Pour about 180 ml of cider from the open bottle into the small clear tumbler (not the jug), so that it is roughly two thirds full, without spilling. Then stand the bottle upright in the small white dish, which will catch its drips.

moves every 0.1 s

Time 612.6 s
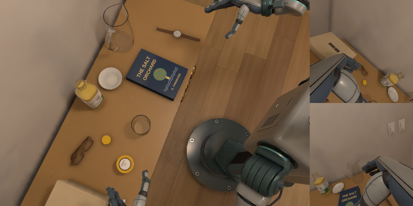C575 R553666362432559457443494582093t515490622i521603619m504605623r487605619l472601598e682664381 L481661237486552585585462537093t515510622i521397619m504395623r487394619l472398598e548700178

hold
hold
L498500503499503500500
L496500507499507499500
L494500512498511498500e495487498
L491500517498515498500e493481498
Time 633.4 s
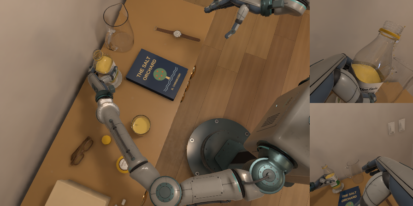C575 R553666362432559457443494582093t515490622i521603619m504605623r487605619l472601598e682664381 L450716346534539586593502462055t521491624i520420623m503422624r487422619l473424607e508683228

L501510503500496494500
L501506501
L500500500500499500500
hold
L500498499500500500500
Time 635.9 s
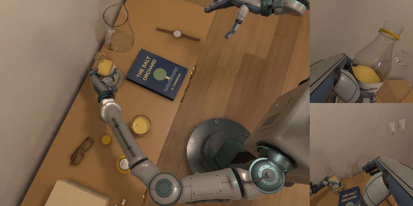C575 R553666362432559457443494582093t515490622i521603619m504605623r487605619l472601598e682664381 L449724346530544584593504465054t520490624i520420623m503422624r487422619l473424607e508685230

L500503500
L500502500
L501502499
L501503499
L500499500
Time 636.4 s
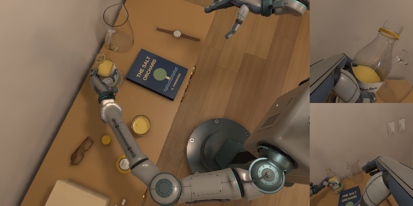C575 R553666362432559457443494582093t515490622i521603619m504605623r487605619l472601598e682664381 L449726346530544585593505465054t521490624i520420623m503422624r487422619l473424607e508686230

hold
hold
L501498500
hold
hold
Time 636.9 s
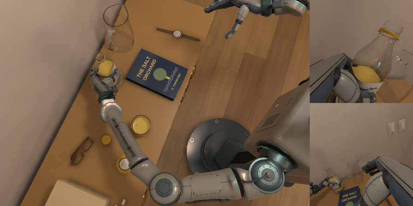C575 R553666362432559457443494582093t515490622i521603619m504605623r487605619l472601598e682664381 L449726346530544584593504465054t521490624i520420623m503422624r487422619l473424607e508686230

Lt500452483m501518495l500502501
L500499500t499476496i500508500m501510498r500502500
Lt500501500i500499500m500499500r500499500l500499500
Lt500502500i500498500m500498500r500497500l501498500
Lt500503499i500496500m500496500r500495500
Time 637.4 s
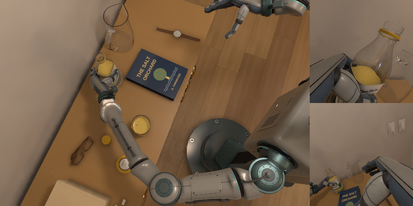C575 R553666362432559457443494582093t515490622i521603619m504605623r487605619l472601598e682664381 L449725346530544585593504465061t520495624i520417623m503420624r487420619l473423607e508686230

Lt499509498i501488498m500487499r500489500l500488497
Lt497518496i501478495m501476498r500478500l499478492
Lt495521496i502477493m501477498r501481501l500481493
Lt496510499i501488496m501486499l500489495
L500501499t498500501i501499500m500496500l499494497
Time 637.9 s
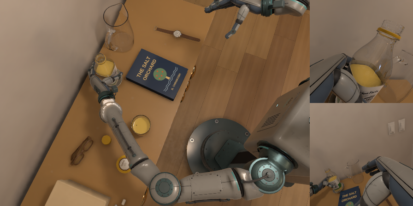C575 R553666362432559457443494582093t515490622i521603619m504605623r487605619l472601598e682664381 L449725346530544584593504464093t515515620i521393618m504394622r488397620l473401600e508686230

Lr500497499
Lt500496501m500501500
L500500499
Lr500499500
L499500498
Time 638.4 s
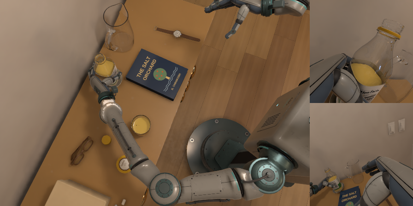C575 R553666362432559457443494582093t515490622i521603619m504605623r487605619l472601598e682664381 L449725346530544584593504465093t515510622i522396619m504395623r488394619l472398598e508686230

L499499498
L499499498
L499495492
L499490483
L498483473
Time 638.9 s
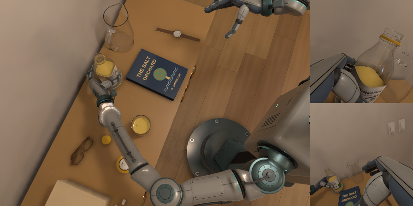C575 R553666362432559457443494582093t515490622i521603619m504605623r487605619l472601598e682664381 L449722340530544584593504465093t515510622i522396619m504395623r488394619l472398598e508684226

L497478465
L493473460
L487471460
L481472462
L480476468
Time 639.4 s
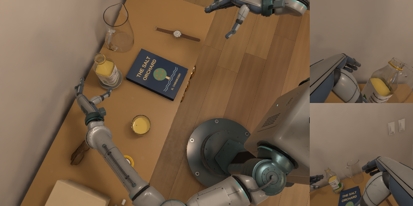C575 R553666362432559457443494582093t515490622i521603619m504605623r487605619l472601598e682664381 L442708320530544585594504465093t515510622i522396619m504395623r488394619l472398598e512678212

L482481475
L487486482
L493492489
L497496495
hold
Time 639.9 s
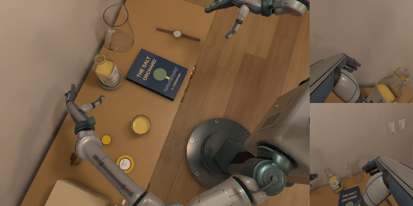C575 R553666362432559457443494582093t515490622i521603619m504605623r487605619l472601598e682664381 L437703313530544585593504465093t515510622i522396619m504395623r488394619l472398598e513676210

hold
L500500501
hold
hold
L499501501
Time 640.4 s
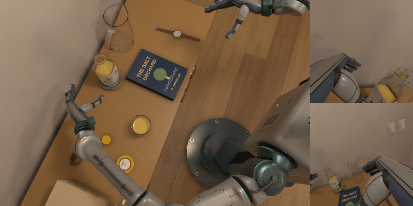C575 R553666362432559457443494582093t515490622i521603619m504605623r487605619l472601598e682664381 L437702313530544585593504465093t515510622i522396619m504395623r488394619l472398598e513676211

hold
hold
hold
hold
hold
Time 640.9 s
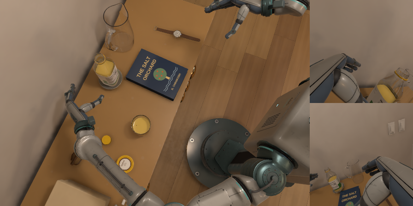C575 R553666362432559457443494582093t515490622i521603619m504605623r487605619l472601598e682664381 L437703314530544584593504465093t515510622i522396619m504395623r488394619l472398598e513676211

hold
hold
hold
hold
hold
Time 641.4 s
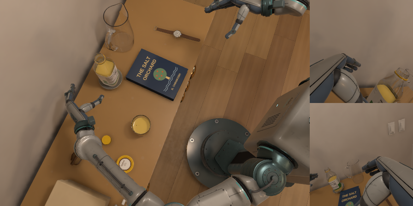C575 R553666362432559457443494582093t515490622i521603619m504605623r487605619l472601598e682664381 L437703314530544584593504465093t515510622i522396619m504395623r488394619l472398598e513676211

hold
hold
hold
hold
hold
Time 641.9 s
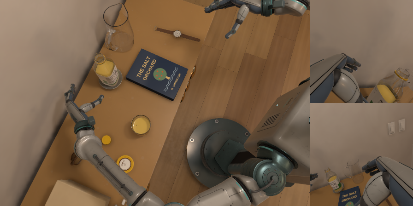C575 R553666362432559457443494582093t515490622i521603619m504605623r487605619l472601598e682664381 L437703314530544584593504465093t515510622i522396619m504395623r488394619l472398598e513676211

done
